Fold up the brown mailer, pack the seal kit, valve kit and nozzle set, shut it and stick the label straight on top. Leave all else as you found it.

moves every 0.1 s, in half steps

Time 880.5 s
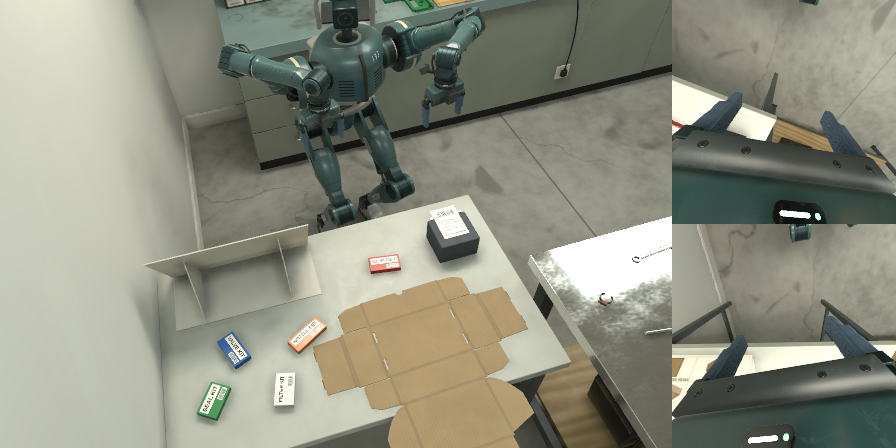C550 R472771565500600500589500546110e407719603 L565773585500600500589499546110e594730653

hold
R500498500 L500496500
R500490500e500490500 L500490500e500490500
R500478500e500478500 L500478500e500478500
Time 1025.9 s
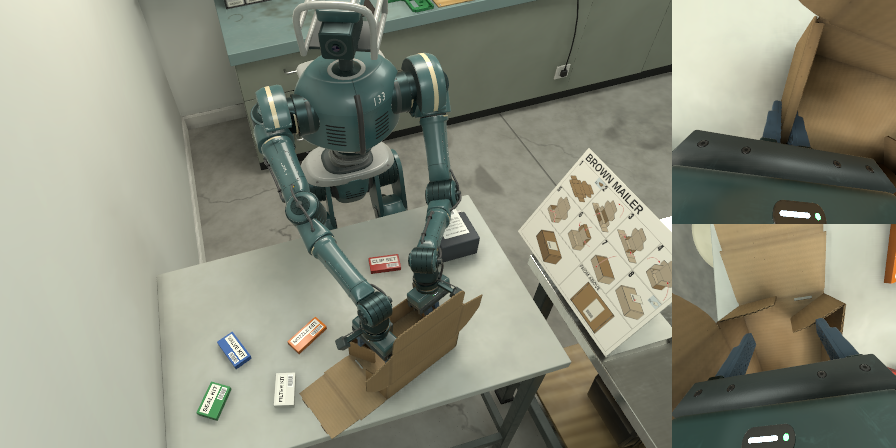C550 R503804399500600499435500576085e465740463 L542815430515597480422499438009e556780510

L505504493502494499500
L504502487498500496500
L510504484495504494500
L512502483492506493500
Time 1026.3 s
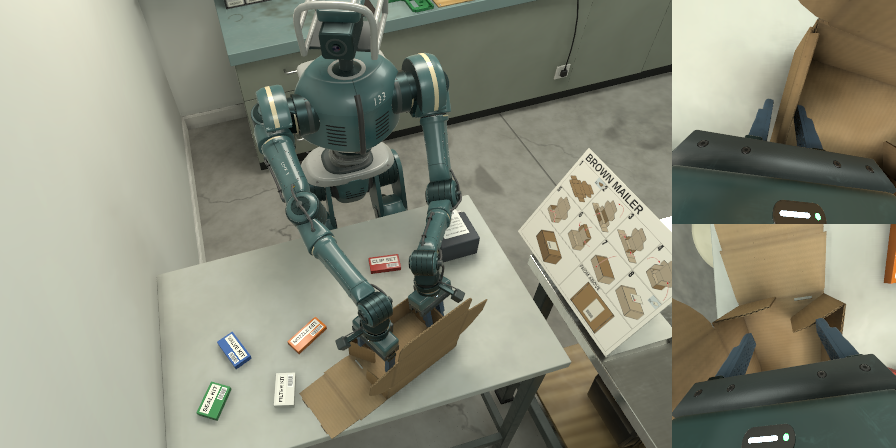C550 R503804399499600500435500576085e465740463 L544816428517596479422500438030e557779509

L510502484490508494500
L508502485492506493500
hold
hold
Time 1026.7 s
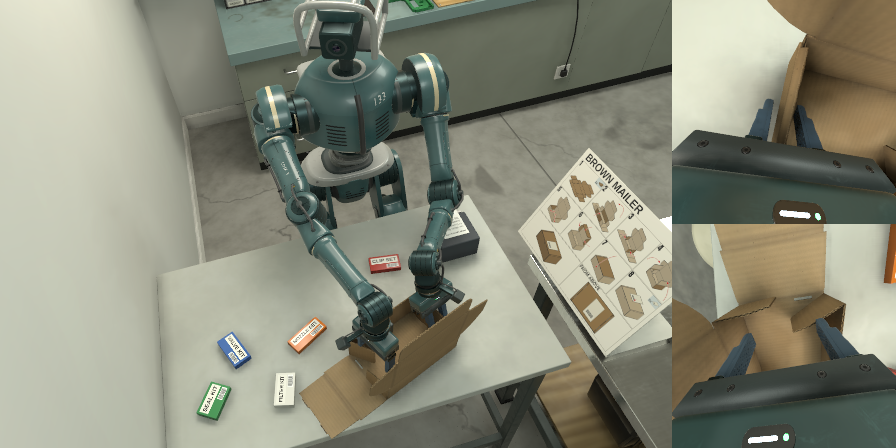C550 R503804399499600500435500576085e465740463 L545816425520594473419500441030e558780510

hold
L499502498500500500470
hold
hold
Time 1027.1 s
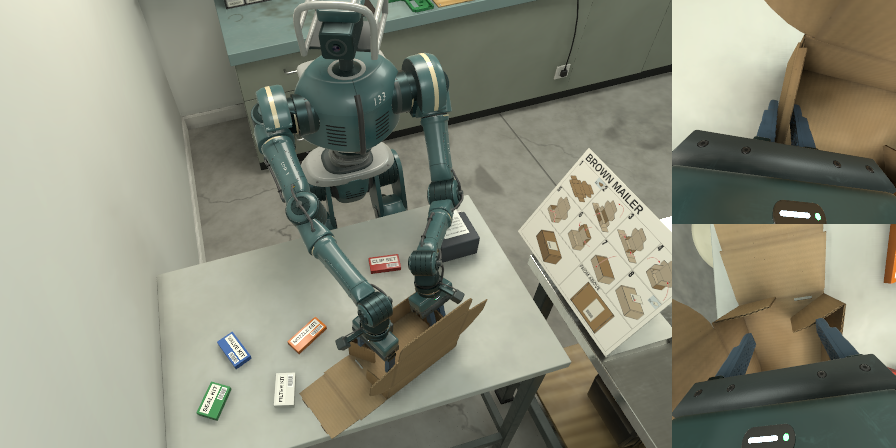C550 R503804399499600500435500576085e465740463 L545816425520594473419500441015e558780510

hold
hold
L498502496
hold
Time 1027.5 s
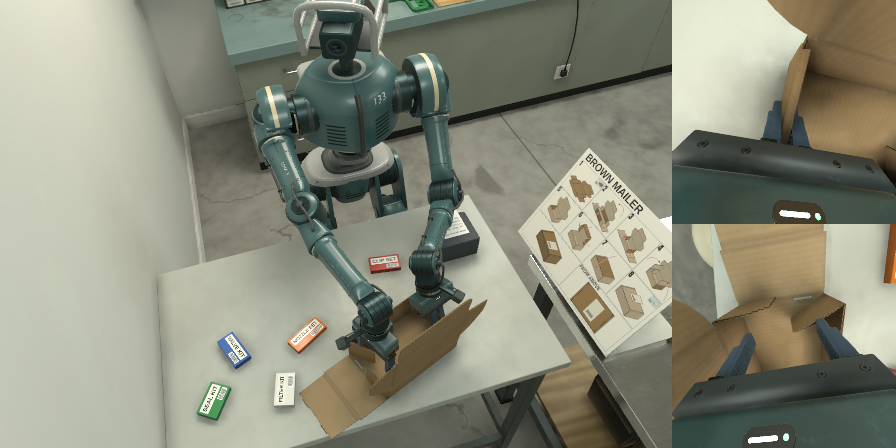C550 R503804399499600500435500576085e465740463 L546816425520594473419500441009e558780510

hold
hold
hold
hold
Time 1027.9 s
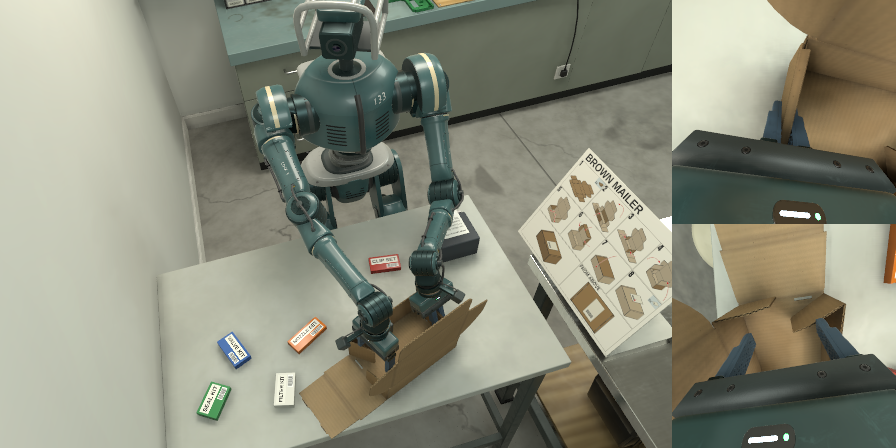C550 R503804399499600499435500576085e465740463 L546816425520594473419500442008e558780510

hold
L499504494496500497508
R495522498 L502508490494500496500
R495516498 L501514493493500495500
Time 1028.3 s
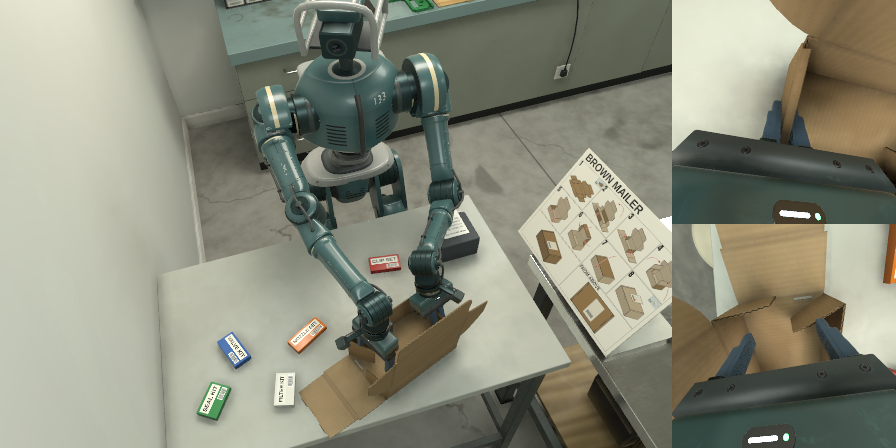C550 R503804399499600499435500576085e465740463 L546816425521593471419500442009e558780510

R496508497 L501520497493498495508
R498500496 L501526497493498495500
R498494496 L500528500496498496500
R501490497 L500530500496500497500
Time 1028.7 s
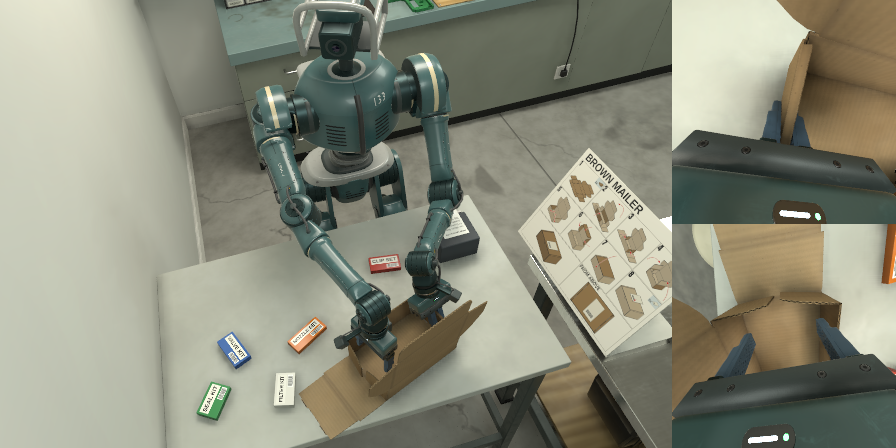C550 R502802399500600499436501576086e462740462 L546818424524591467419500442009e558781511

L501536502496500496500
L501540502
L501546502497498495510
L501546502496498496506
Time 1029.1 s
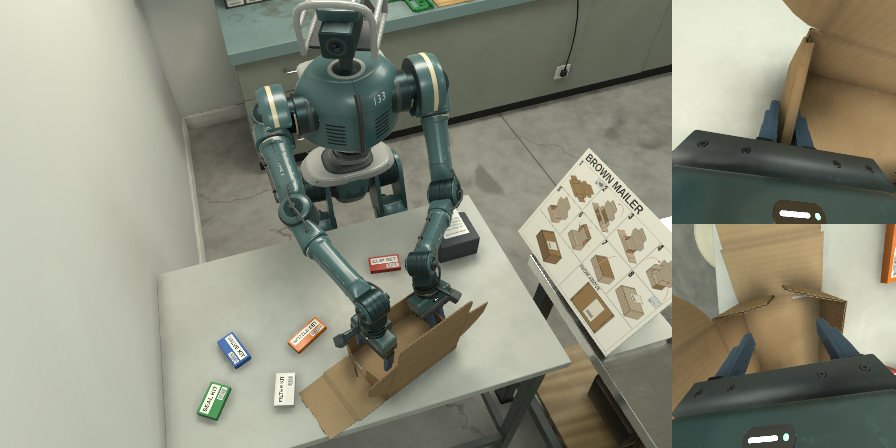C550 R502802400501600499436501577086e461740462 L546818424523591466419499442015e558781511

hold
L504542503495498491500
hold
L505542502
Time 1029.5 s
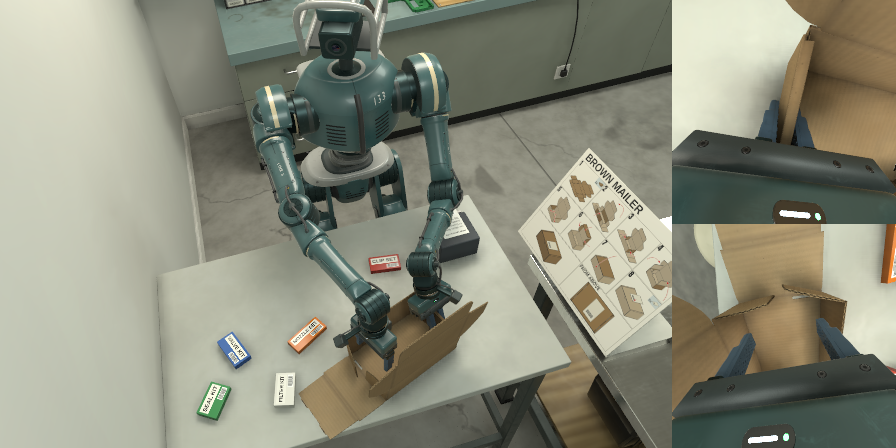C550 R502802399501600499436501576086e461740462 L545819424521592467418498442016e558781512

L505542502
R500504496 L505546502
L505548502
L506550504
